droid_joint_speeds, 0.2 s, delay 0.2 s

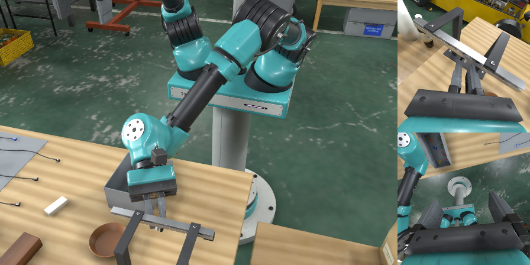R joints -21 26 71 -19 90 22, 622 -209 417, 0 0 -100, 0 -100 0, 94. L joints -17 63 77 -109 56 -57, 883 53 126, 78 45 -44, 51 -86 0, 12. Camera 1268 272 693, -74 -25 -62, -32 95 -1

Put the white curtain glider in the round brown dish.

[0.00, 0.00, 0.00, 0.00, 0.00, 0.00, 0.00, 0.00, 0.00, -0.01, -0.02, -0.04, -0.02, 0.88]
